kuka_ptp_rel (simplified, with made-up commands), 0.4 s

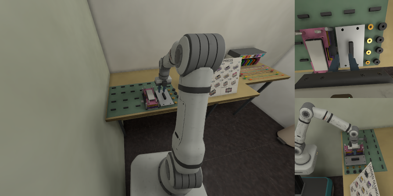R joints 3 22 103 0 55 -9, 569 -28 944, 0 1 -100, 10 -99 -1, 27. Torso joints 423. Camera 4 142 1456, 70 -7 -72, -10 -99 0

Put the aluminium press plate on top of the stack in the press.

PTP_REL {A1 2.58, A2 2.16, A3 0.66, A4 0.02, A5 -2.84, A6 -2.59}
